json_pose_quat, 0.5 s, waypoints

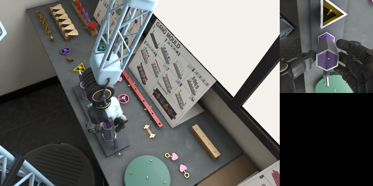R 188 -343 117, 3 -3 -100, 69 -73 4, 40, tips 0 -32 176, 30 28 178, 0 32 179, -30 28 178. Camera -172 -514 905, 57 9 -82, 23 -97 6
{"arm": {"position": [0.188, -0.343, 0.117], "rotation": [0.019, 0.929, 0.370, 0.008], "gripper": 0.040, "thumb": [0.000, -0.032, 0.176], "index": [0.030, 0.028, 0.178], "middle": [0.000, 0.032, 0.179], "ring": [-0.030, 0.028, 0.178]}}

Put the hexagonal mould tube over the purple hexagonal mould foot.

{"arm": {"position": [0.190, -0.342, 0.113], "rotation": [0.020, 0.928, 0.372, 0.015], "gripper": 0.025, "thumb": [0.000, -0.025, 0.174], "index": [0.030, 0.027, 0.178], "middle": [0.000, 0.024, 0.177], "ring": [-0.030, 0.027, 0.178]}}
